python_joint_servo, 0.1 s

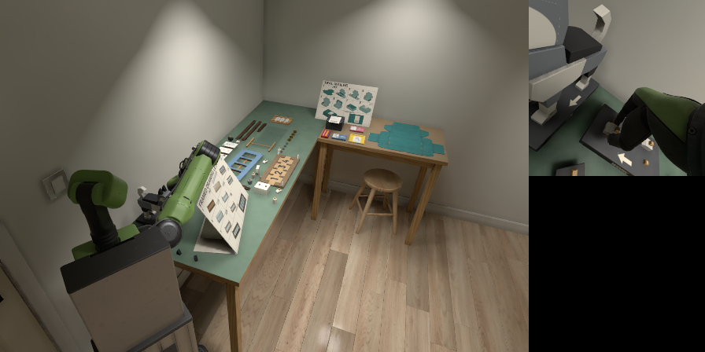R joints -43 129 89 26 103, 535 -392 57, -2 -2 -100, 83 56 -3, 7, tips 15 30 124, 16 60 126, 7 45 62, -10 43 55. Torso joints 553. Base. Camera -736 47 1072, 65 -51 -57, -61 -79 2
arm.servo_j([-0.756, 2.259, 1.553, 0.445, 1.801])
arm.gripper.move(0.007)
arm.move_thumb(0.015, 0.030, 0.124)
arm.move_index(0.016, 0.060, 0.126)
arm.move_middle(0.007, 0.045, 0.062)
arm.move_ring(-0.010, 0.043, 0.055)
torso.move(0.553)
base.move(0.000, 0.000, 0.000)

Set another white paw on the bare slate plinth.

arm.servo_j([-0.757, 2.251, 1.554, 0.439, 1.801])
arm.gripper.move(0.000)
arm.move_thumb(0.016, 0.042, 0.121)
arm.move_index(0.017, 0.050, 0.122)
arm.move_ring(-0.010, 0.043, 0.056)
